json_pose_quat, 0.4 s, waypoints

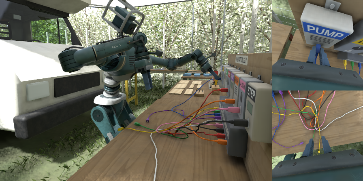R 325 -381 233, 22 1 -98, -1 -100 -1, 28. L 643 171 216, 67 -1 -74, -1 -100 0, 14. Base. Camera 549 -1180 368, -33 93 -18, 94 34 -2
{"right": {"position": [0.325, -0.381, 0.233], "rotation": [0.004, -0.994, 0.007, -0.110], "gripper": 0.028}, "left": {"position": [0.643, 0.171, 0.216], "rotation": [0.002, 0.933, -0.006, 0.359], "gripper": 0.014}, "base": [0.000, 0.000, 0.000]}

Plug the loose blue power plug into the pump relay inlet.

{"right": {"position": [0.327, -0.382, 0.232], "rotation": [0.004, -0.994, 0.007, -0.108]}, "left": {"position": [0.654, 0.171, 0.216], "rotation": [0.003, 0.943, -0.006, 0.332], "gripper": 0.000}}
